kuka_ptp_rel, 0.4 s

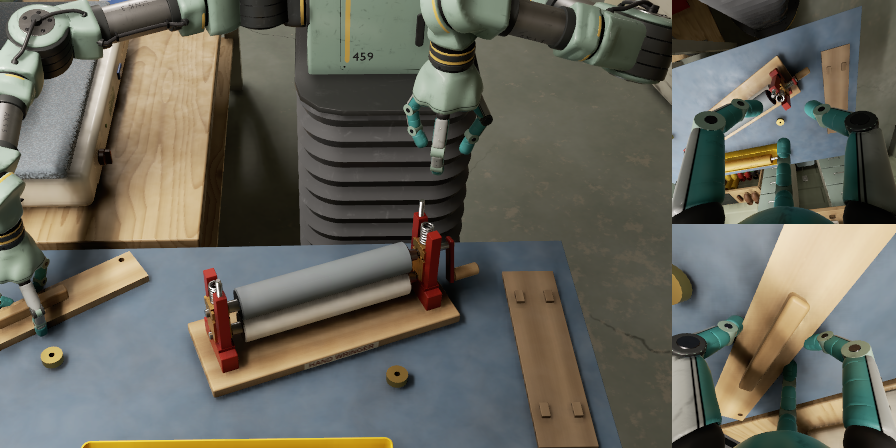R joints 96 70 -114 72 -108 87 -60, 462 -584 13, 0 0 -100, -83 -56 0, 61, tips 0 -56 146, 20 21 143, -21 21 143. L joints 107 20 -74 102 -121 137 141, 423 53 290, 0 0 -100, -27 96 0, 55, tips 0 35 147, 31 -18 147, -31 -18 147. Torso joints 400. Base. Camera 1491 -125 1148, -73 2 -68, 2 100 1

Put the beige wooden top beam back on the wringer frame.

R: PTP_REL {A1 3.37, A2 0.64, A3 -0.23, A4 2.01, A5 -1.97, A6 3.68, A7 -0.06}
R: GRIP(42.5)
R: SET_index({index_x 2.0, index_y -0.7, index_z 1.1})
R: SET_middle({middle_x -1.0, middle_y -0.6, middle_z 1.0})
L: PTP_REL {A1 0.00, A2 0.05, A3 0.08, A4 0.16, A5 0.02, A6 0.03, A7 0.11}
L: GRIP(55.2)
